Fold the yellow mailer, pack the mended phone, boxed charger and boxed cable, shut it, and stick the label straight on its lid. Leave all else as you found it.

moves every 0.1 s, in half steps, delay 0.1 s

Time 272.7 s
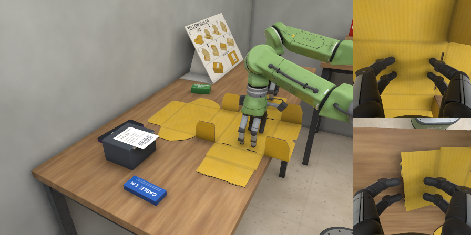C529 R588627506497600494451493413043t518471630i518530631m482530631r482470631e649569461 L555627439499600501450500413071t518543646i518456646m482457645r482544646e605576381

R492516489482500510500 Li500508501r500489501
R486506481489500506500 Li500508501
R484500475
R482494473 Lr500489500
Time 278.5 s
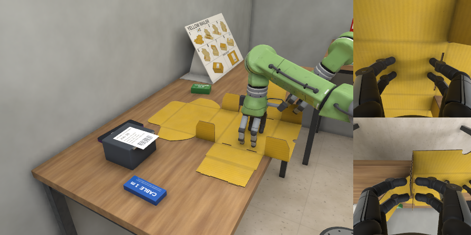C529 R593616464457587525451500413013t518484631i518513630m482513630r482487630e694577436 L555627439499600501451500413070t518543645i518457645m482457645r482543645e605576381

R496502501t500505500i500495500m500495500r500505500 Li500513501
Rt500505500i500495500m500495500r500505500
Rt500504500i500495500m500495500r500505500 Lr500485500
Rt500504500i500501500r500499500
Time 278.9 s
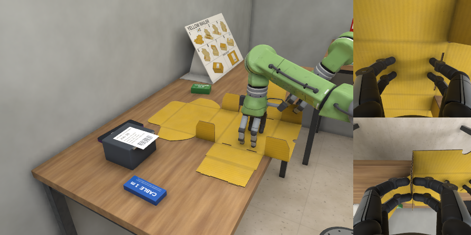C529 R593616464457587525451500413003t518489631i518508631m482507630r482492631e694577436 L555627439499600501451500413070t518543646i518457645m482457645r482543645e605576381

Rt500504500i500501500r500499500
R495502503t500502498i500494497m500495497r500506497 Lr500485500
R491498506t500506495i500487493m500490493r500512493 Lt500499499
R482492510t500509493i500483489m500484489r500517489
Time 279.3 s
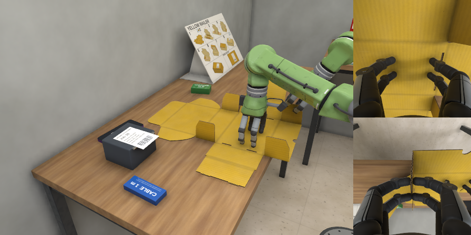C529 R593616465457587525451500413000t518492631i518508631m482506631r482492631e694577436 L555627439499600501451501413070t518543646i518457645m482457645r482543645e604576381

R472486514
R464482522 Lt500501500i500512500
R456482526500500502500t500508495i500485491m500484488
R453490528m500486490r500515490
